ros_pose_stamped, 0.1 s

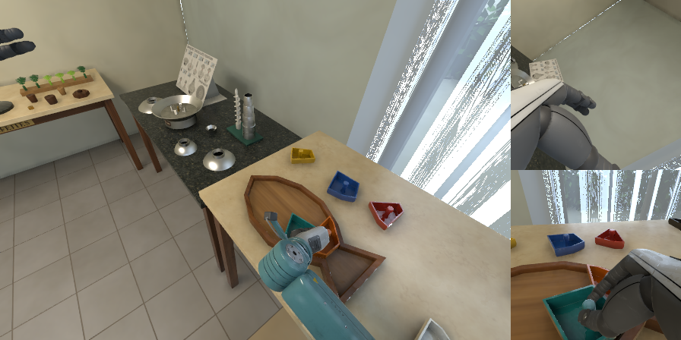R 472 -42 66, 60 24 -77, 37 -93 0, 5, tips 16 32 124, 16 59 125, 7 45 63. L 365 400 529, 54 -83 17, -84 -53 9, 96, tips 15 12 123, 21 -106 124, 4 -106 125. Base. Camera 124 17 609, 71 15 -69, 20 -98 0
right_pose: {position: {x: 0.4724, y: -0.0418, z: 0.0657}, orientation: {x: -0.923, y: -0.177, z: -0.336, w: 0.064}}
right_gripper: {position: 0.0051}
right_thumb: {thumb_x: 0.0159, thumb_y: 0.0323, thumb_z: 0.1238}
right_index: {index_x: 0.0157, index_y: 0.0594, index_z: 0.1253}
right_middle: {middle_x: 0.0069, middle_y: 0.0453, middle_z: 0.0630}
left_pose: {position: {x: 0.3648, y: 0.4004, z: 0.5286}, orientation: {x: 0.579, y: -0.279, z: 0.656, w: 0.397}}
left_gripper: {position: 0.0960}
left_thumb: {thumb_x: 0.0151, thumb_y: 0.0119, thumb_z: 0.1231}
left_index: {index_x: 0.0212, index_y: -0.1056, index_z: 0.1243}
left_middle: {middle_x: 0.0041, middle_y: -0.1061, middle_z: 0.1253}
base: {forward: 0.0000, left: 0.0000, turn_left: 0.000}

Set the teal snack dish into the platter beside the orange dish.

right_pose: {position: {x: 0.4724, y: -0.0418, z: 0.0607}, orientation: {x: -0.923, y: -0.177, z: -0.336, w: 0.064}}
right_gripper: {position: 0.0000}
right_thumb: {thumb_x: 0.0180, thumb_y: 0.0462, thumb_z: 0.1191}
right_index: {index_x: 0.0181, index_y: 0.0451, index_z: 0.1203}
right_middle: {middle_x: 0.0069, middle_y: 0.0453, middle_z: 0.0628}
left_pose: {position: {x: 0.3647, y: 0.4005, z: 0.5287}, orientation: {x: 0.578, y: -0.279, z: 0.656, w: 0.397}}
base: {forward: -0.0003, left: 0.0000, turn_left: 0.000}
